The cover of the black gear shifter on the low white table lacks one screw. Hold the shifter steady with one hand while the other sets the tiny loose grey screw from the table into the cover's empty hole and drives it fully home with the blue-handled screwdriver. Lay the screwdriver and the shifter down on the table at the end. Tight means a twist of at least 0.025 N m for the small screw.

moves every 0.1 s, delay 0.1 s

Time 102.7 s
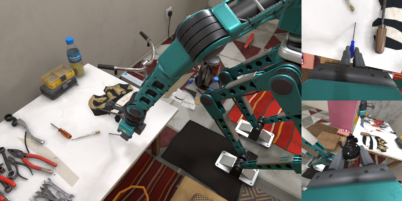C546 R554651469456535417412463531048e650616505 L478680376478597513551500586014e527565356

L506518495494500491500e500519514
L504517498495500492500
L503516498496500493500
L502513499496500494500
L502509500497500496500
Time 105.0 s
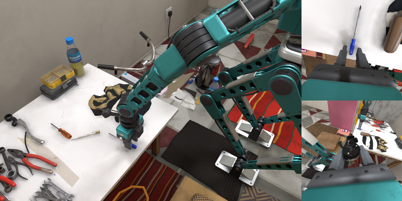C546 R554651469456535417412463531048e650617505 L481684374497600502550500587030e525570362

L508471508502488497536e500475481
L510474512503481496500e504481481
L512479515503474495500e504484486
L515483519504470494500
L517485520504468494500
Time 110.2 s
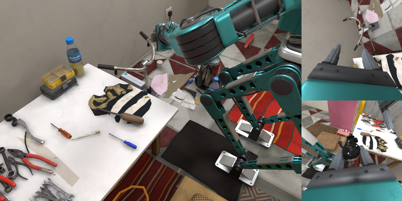C546 R554651469456535417412463531048e650617505 L506634464478564573514577437066e528570357

L518518483489493482500e511517494
L524515483490496481500e511515493
L528511483492498480500e511514493
L531506485493501480500e511513493
L532501486495503480500e511511493
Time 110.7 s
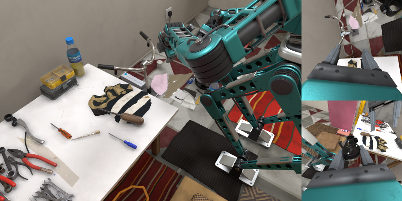C546 R554651469456535417412463531048e650617505 L517642456495580560542556428066e533576354

L532498488497504481500e510509494
L530495489498505483500e510508494
L526492491500506485500e509507495
L522491492501505487500e508506495
L518492494501504490500e506505496
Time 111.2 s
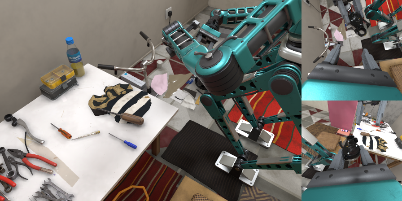C546 R554651469456535417412463531048e650616504 L534640449528579555551536422066e539581350

L515492495501504492500e505504497
L510494497501503494500
L506497498501502497500
L502499499
L500499500500500499500
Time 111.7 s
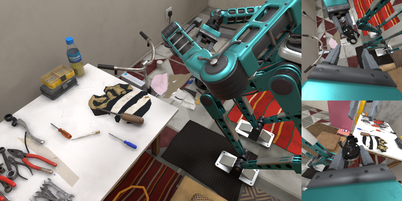C546 R554651469456535417412463531048e650617504 L541637447541573554550531419066e541583348

hold
hold
L501503502
L503506504
L505509507501500501500
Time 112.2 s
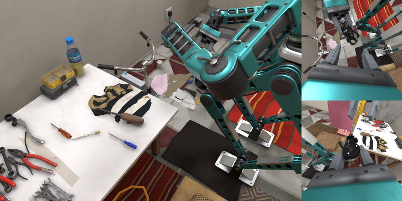C546 R554651469456535417412463531048e650617504 L541637447542573554551531419066e541584349

L507512509
L508515511501500500500
L509516513502501500500
L509516513
L509515512
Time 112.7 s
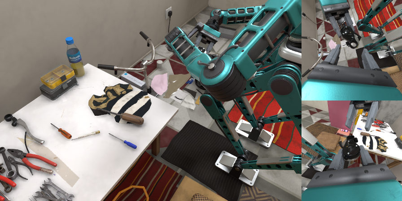C546 R554651469456535417412463531048e650617504 L545644453542572555550533420066e542589353

L507513510
L506510508
L505508506
L504506505
L503504503
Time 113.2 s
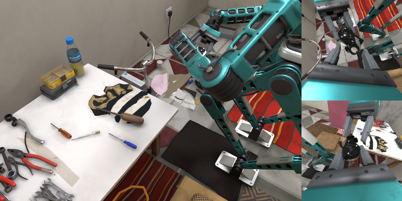C546 R554651469456535417412463531048e650617504 L549651458542572556550533420066e544594358

L502503502
hold
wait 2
L500500500500500500460
L500500500500500500460
L500500500500500500460
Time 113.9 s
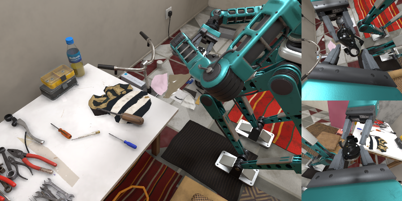C546 R554651469456535417412463531048e650617504 L550652459542572555550533420065e544595359

L500500500500500500460
L500500500500500500460
L499499501501500500490
L499499501501500500490
L499500501500499500490
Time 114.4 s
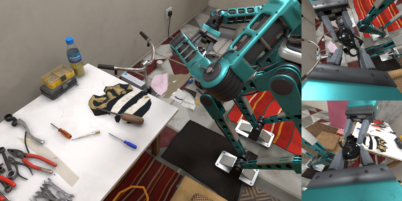C546 R554651469456536418412463531048e650617505 L550652459542572555549533420051e544595359

hold
hold
L499499501
hold
hold
R500500499500500500522
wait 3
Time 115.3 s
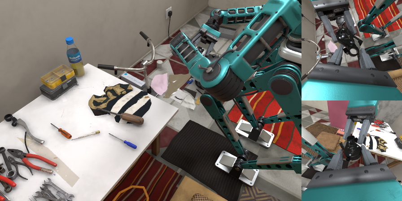C546 R554651469456535417412463531061e650617505 L549652459542572556550533420051e544595359

hold
hold
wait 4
R501499502
R503498505
R505496509
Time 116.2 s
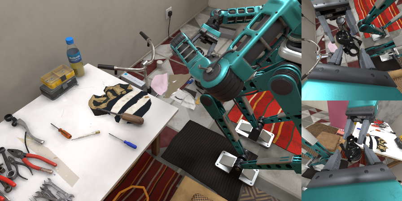C546 R555651470456535417412463531070e650616505 L549652459542572556550533420050e544595359

R508494514
R511492519 L499500499501501501500
R513490523 L498500497501502503500
R515489525 L495499494501504505500
R518490525 L493499491501506507500
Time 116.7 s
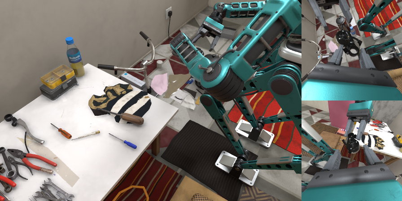C546 R560647480456536418412463531070e655615510 L549652458541573555547535419050e544595359

R519491523499500500524 L490499488501507510500
R521492522 L487500485502509512500
R520492520 L484500482502512514500
R518494516 L483499480502513516500
R514495512e510497503 L481499479502514518500
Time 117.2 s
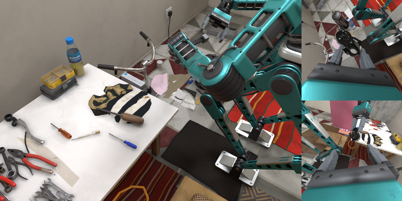C546 R571642492456535417412463531094e664612516 L542652450533580551523545414050e543590354

R509496509e506499501 L481500478501515518500
R505498505 L481501478500516517500
L480501477500516517500
L480501477500516517500
L481501478499516517500
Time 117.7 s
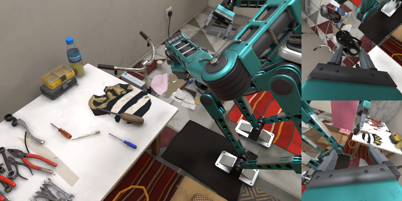C546 R574641495456535417412463531094e668611518 L530652436517589543476546415050e541580346

L481501478498517516500
R500500500 L481502477497517516500
L480502477496517516500
L481502477496517515500
L480501478495517515500
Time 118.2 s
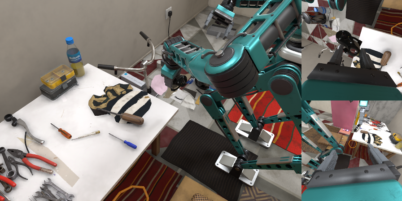C546 R574641495456535417412463531094e668611518 L520653425503593535441530425050e541574342

L481502478494517514500
L480502478494518514500
L480503477494518514500
L481503477493517513500
L481503477491517512500
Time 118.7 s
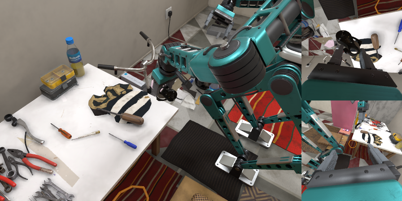C546 R574641495456535417412463531094e668611518 L508655411486596525413500451050e541567338

L481504477491518512500
L480504477491518512500
L481504477490518512500
L481504477489518511500
L481504477489517510500
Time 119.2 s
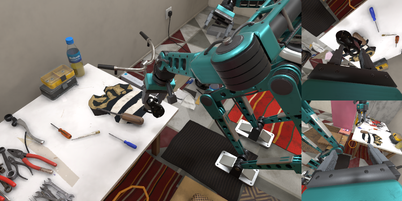C546 R574641495456535417412463531094e668611518 L498657398471595514405473487050e542564336

L480504477488517510500
L481504477487517510500
L481504478487517509500
L481505477486517509500
L481506478486517508500
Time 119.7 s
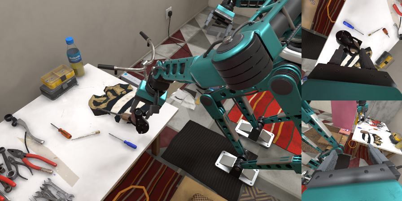C546 R574641495456535417412463531094e668611518 L487660385458590503413458527050e542564336

L481506477485516508500
L481505477485516508500
L482506477484516507500
L481506477483515506500
L481506478483515506500
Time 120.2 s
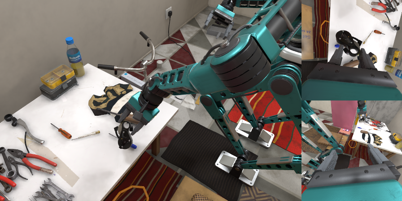C546 R574641495456535417412463531094e668611518 L478663374446584493431460560050e542566337

L481507477482515505500
L481507477482514505500
L482507478482513505500
L483508480483512504500
L484510482485511503500
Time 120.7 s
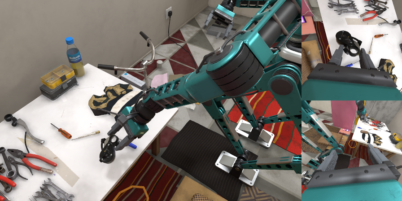C546 R574641495456535417412463531094e668611518 L466668360435574482456483588050e541572341

L485511484487509503500
L487512486489507502500
L489513489492505502500
L491513493495503502500
L493512496497502501500
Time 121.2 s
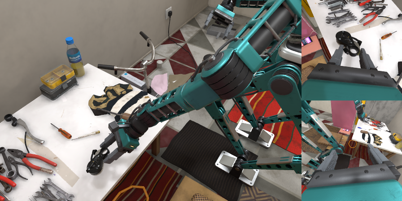C546 R574641495456535417412463531094e668611518 L460674354430568477468498595050e541579346

L495510498
L498507499
hold
L500500499
hold
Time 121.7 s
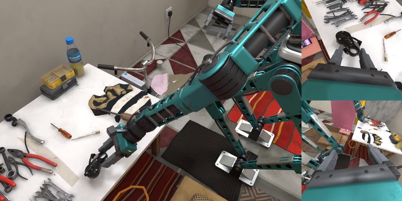C546 R574641495456535417412463531094e668611518 L458678353429567477469499595050e541584350

L500500500
L500501500
L499502500
L498502500
L499501500
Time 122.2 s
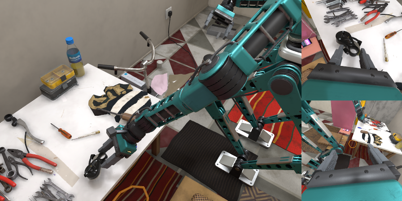C546 R574641495456535417412463531094e668611518 L458679353429567477469499595050e541585351

hold
hold
L500501500
L500503500499500501500
L500505500499500502500
L500507500499500502500
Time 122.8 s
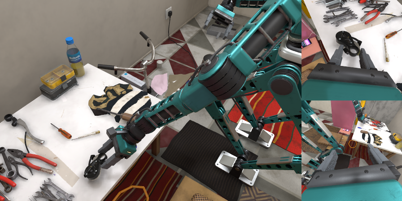C546 R574641495456535417412463531094e668611518 L457680353429566477469500595050e541586352

L500509500500501502500
L500509500500501502500
L500508500499500502500
L500507500
L500506500
